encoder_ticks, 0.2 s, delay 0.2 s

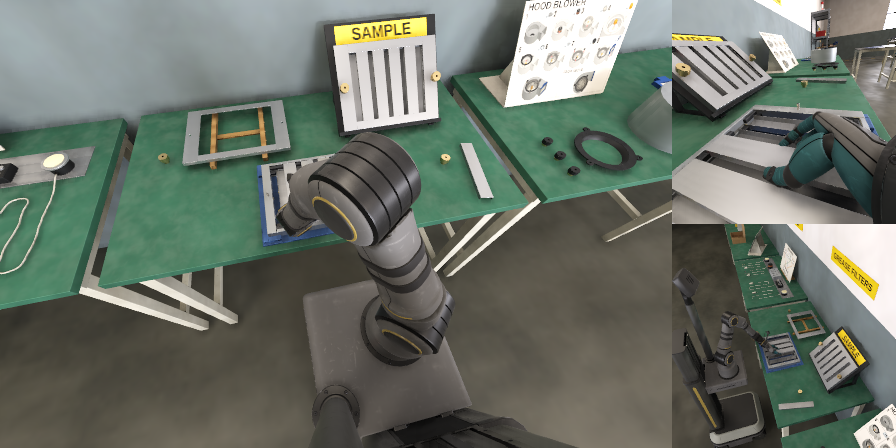R joints -46 21 -11 133 98 -55 33, 452 60 29, 78 -1 -63, -1 -100 0, 20, tips 13 17 104, 13 61 105, 6 38 52. Torso joints 466. Base. Camera 5 145 602, 49 -11 -86, -22 -98 0
1527,2284,1920,3563,3164,1418,2422,20,13,17,104,13,61,105,6,38,52,466,0,0,2048

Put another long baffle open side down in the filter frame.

1527,2279,1920,3564,3165,1418,2418,24,13,15,105,13,64,105,6,38,52,466,0,0,2048
